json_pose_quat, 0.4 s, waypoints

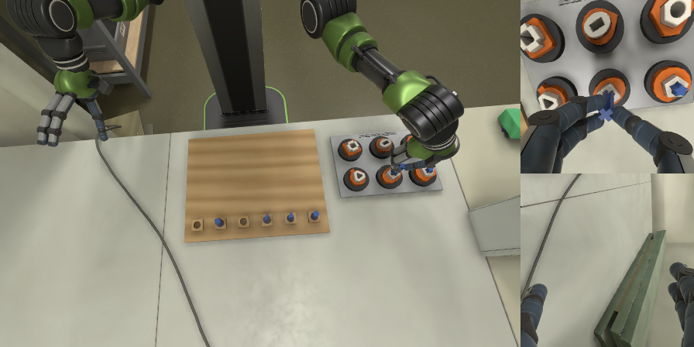R 460 -316 255, 82 -21 -53, 51 -13 85, 126, tips 0 -75 146, 12 74 147, -12 74 147. L 540 450 108, -2 -6 -100, 25 97 -6, 6, tips 0 13 145, 12 -11 146, -12 -10 147. Base. Camera 771 99 742, -36 -3 -93, 7 100 -6
{"right": {"position": [0.460, -0.316, 0.255], "rotation": [0.384, 0.691, 0.535, 0.299], "gripper": 0.126, "thumb": [0.000, -0.075, 0.146], "index": [0.012, 0.074, 0.147], "middle": [-0.012, 0.074, 0.147]}, "left": {"position": [0.540, 0.450, 0.108], "rotation": [0.008, -0.125, -0.992, 0.030], "gripper": 0.006, "thumb": [0.000, 0.013, 0.145], "index": [0.012, -0.011, 0.146], "middle": [-0.012, -0.010, 0.147]}, "base": [0.000, 0.000, 0.000]}

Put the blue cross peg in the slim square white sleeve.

{"left": {"position": [0.540, 0.450, 0.104], "gripper": 0.000, "thumb": [0.000, 0.005, 0.142], "index": [0.012, -0.006, 0.144], "middle": [-0.012, -0.003, 0.144]}}
